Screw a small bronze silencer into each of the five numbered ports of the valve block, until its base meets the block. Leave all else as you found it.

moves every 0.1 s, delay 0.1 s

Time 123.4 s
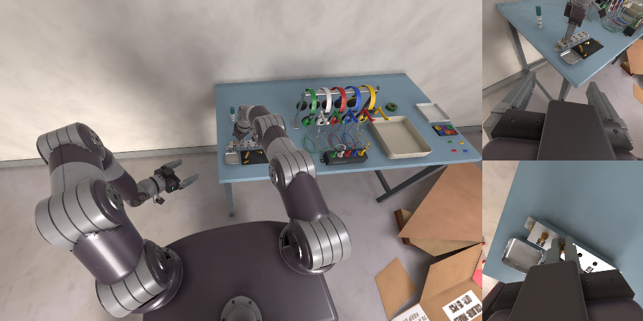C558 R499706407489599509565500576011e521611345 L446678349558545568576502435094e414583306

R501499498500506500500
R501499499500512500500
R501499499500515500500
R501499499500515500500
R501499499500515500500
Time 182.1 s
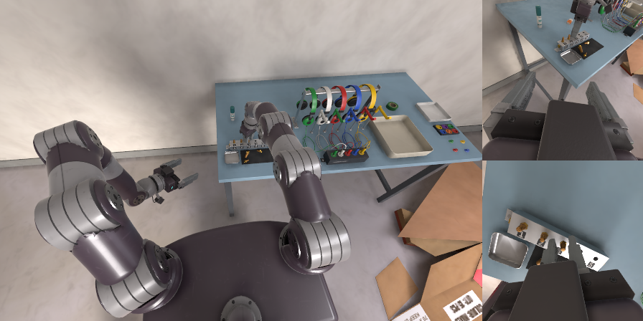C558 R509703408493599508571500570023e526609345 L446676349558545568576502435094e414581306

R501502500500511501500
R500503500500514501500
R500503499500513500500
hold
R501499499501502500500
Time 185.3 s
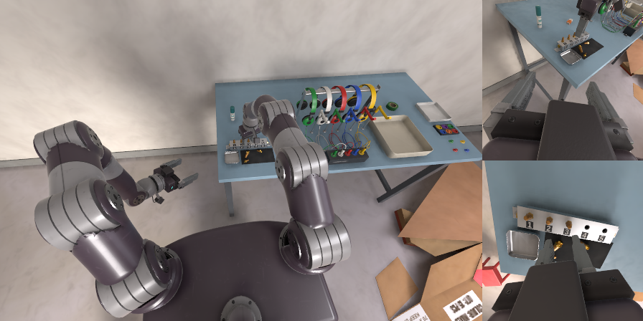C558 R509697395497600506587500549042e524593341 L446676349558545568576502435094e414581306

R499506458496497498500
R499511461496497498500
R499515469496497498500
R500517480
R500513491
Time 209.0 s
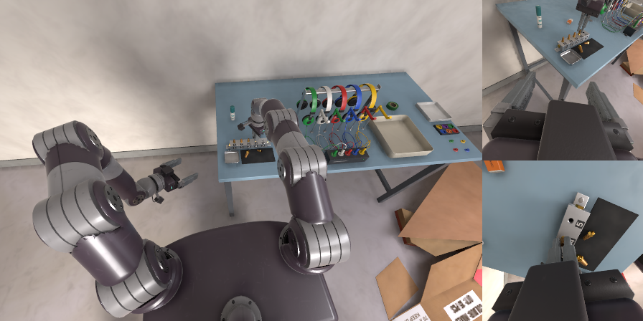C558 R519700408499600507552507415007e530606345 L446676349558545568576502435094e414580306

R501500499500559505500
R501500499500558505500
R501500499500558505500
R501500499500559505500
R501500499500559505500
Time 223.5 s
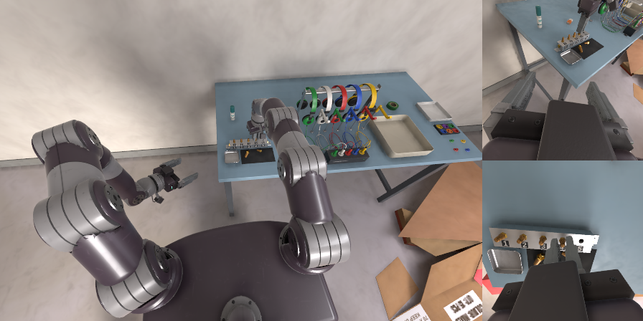C558 R519700408499600508588497547014e530604346 L446675349558545568576502435094e414580306

R500499499500441495500
R501499499501441495500
R501499499501441495500
R501499499501442495500
R500499499501442495500
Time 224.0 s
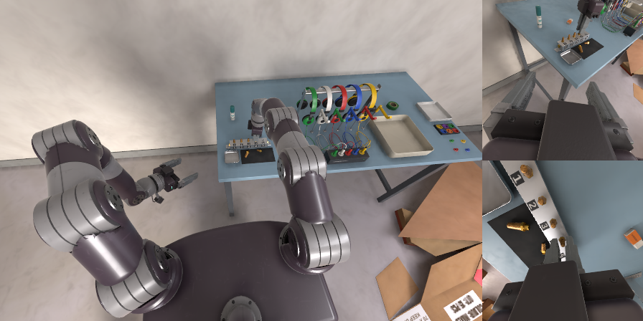C558 R519700408499600507490493599014e530605346 L446675349558545568576502435094e414580306

R500499499501441495500
R500499499501441495500
R500499499501442495500
R501499499501441495500
R501499499501445495500
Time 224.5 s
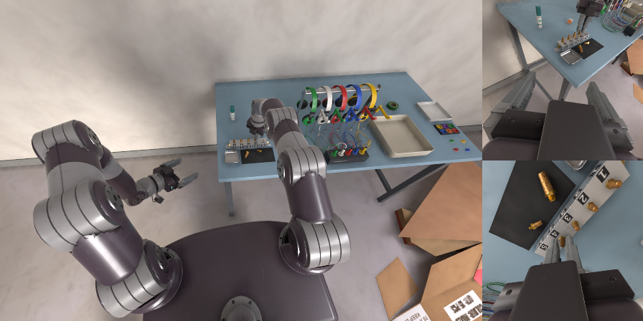C558 R519700408499600507412496548014e529605346 L446675349558545568576502435094e414580306

R501499499501465497500
hold
R500499499500498500500
hold
hold
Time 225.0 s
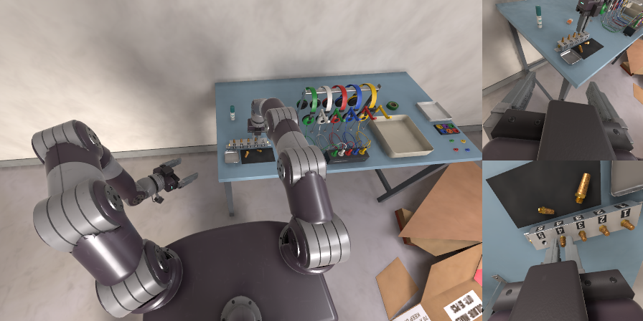C558 R519700408499600508400499497014e529605346 L446675349558545568576502435094e414580306

R501499499500524502486
R501499499500548504500
R501499499500558505500
R500499499500559506500
R500499499499559506500
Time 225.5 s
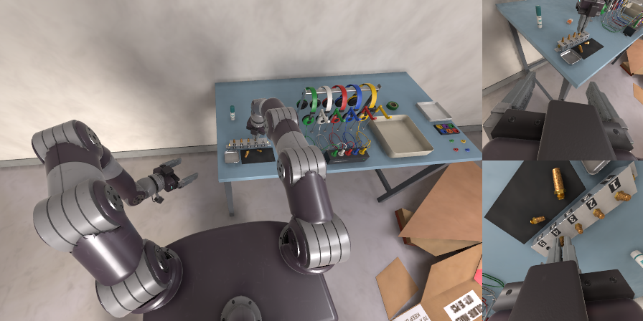C558 R519700408499600508413496549007e529604346 L446675349558545568576502435094e414580306

R500499499499559506500
R500499499500559505500
R500499499500559505500
R500499499500559506500
R500499499500559506500
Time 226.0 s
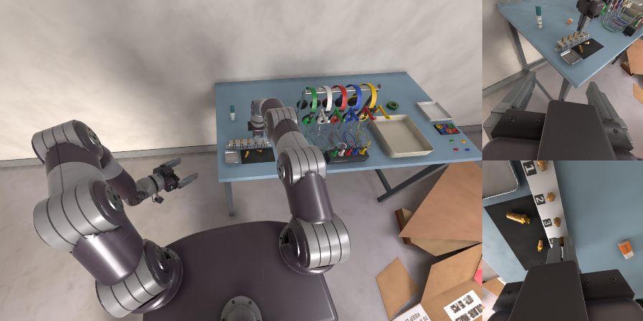C558 R519700408500600508502492600007e529605346 L446675349558545568576502435094e414580306

R500499499500558505500
R500499499499558505500
R500499499500558506500
R500499500500559506500
R500499500500559506500
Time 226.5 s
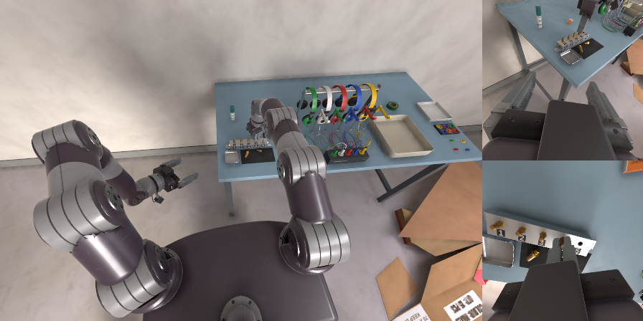C558 R519700408499600508589497546007e529604346 L446675349558545568576502435094e414580306

R500499500499558505500
R501499500500559505500
R501499500500559506500
R501499499500559506500
R501499499500559506500
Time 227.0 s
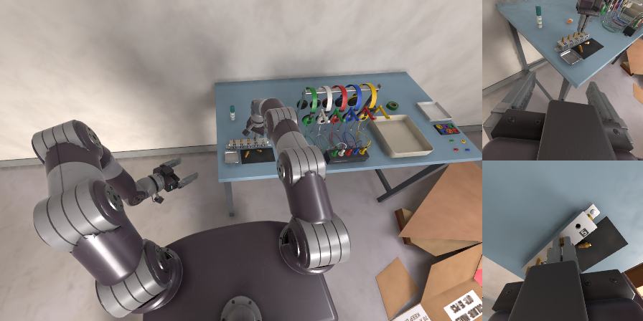C558 R519700408499600508583505444007e529605346 L446675349558545568576502435094e414580306

R501499499500558505500
R501499499500558505500
R501499499500559505500
R501499499500559505500
R501499499500559505500
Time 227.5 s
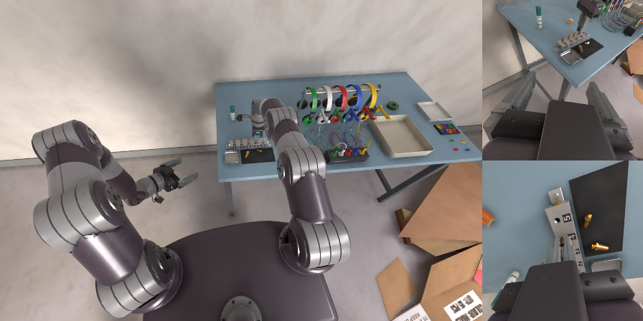C558 R519700408499600507480507402007e530605346 L446675349558545568576502435094e414580305

R501499499500559505500
R501499499500559505500
R501499499500551504510
R501499499500512501507
R500499499501468497500
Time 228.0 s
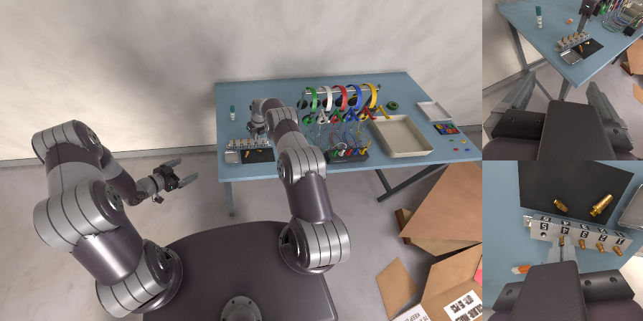C558 R519700408499600508408502461017e530604346 L446675349558545568576502435094e414580306

R500499499501445495500
R500499499501441495500
R501499499501441495500
R501499499501441495500
R500499499500441495500
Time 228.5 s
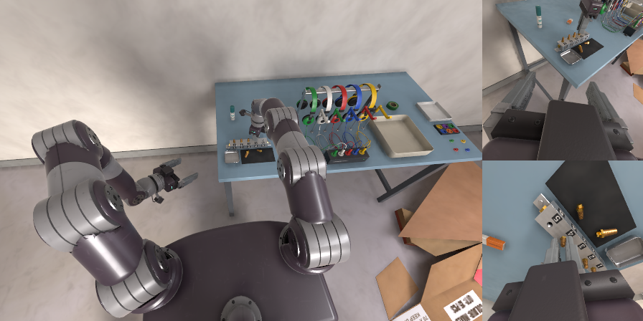C558 R519700408499600508481508402014e529604346 L446675349558545568576502435094e414580306

R500499499500441495500
R500499499501442495500
R501499498501442495500
R501499498501441495500
R500499499501441495500
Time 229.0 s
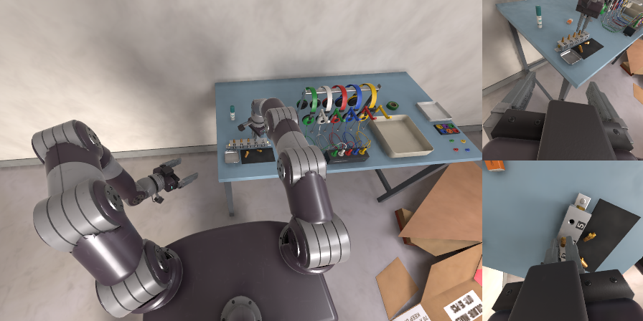C558 R519700408499600508577506436014e530604346 L446675349558545568576502435094e414580306

R500499499500441495500
R500499499500441494500
R501499499501441495500
R501499499501441495500
R501499499501442495500
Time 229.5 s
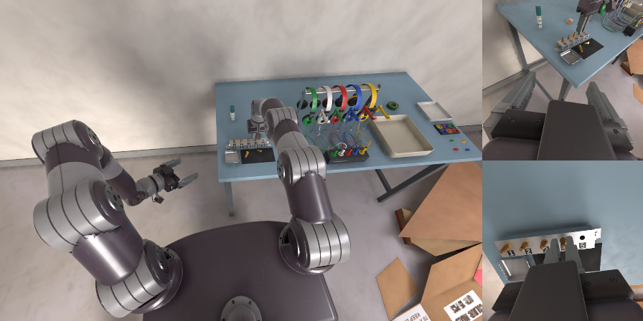C558 R519700408499600508592498538014e530604346 L446675349558545568576502435094e414580305

R500499499501442495500
R500499498501441495500
R500499499501441494500
R500499499501441494500
R500499499501442495500
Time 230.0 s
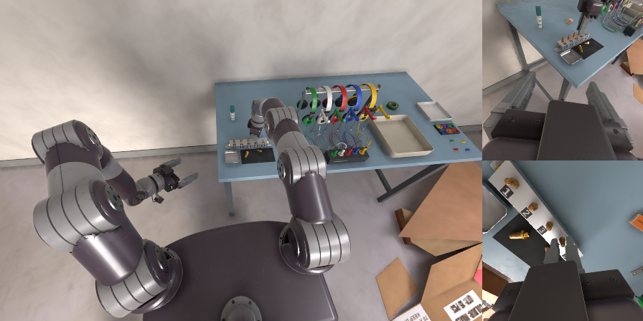C558 R519700408499600508511492599014e529604346 L446675349558545568576502435094e414580306

R501499499501442495500
R501499499501442495500
R501499499501441495500
R501499499501441495500
R500499499501441495500
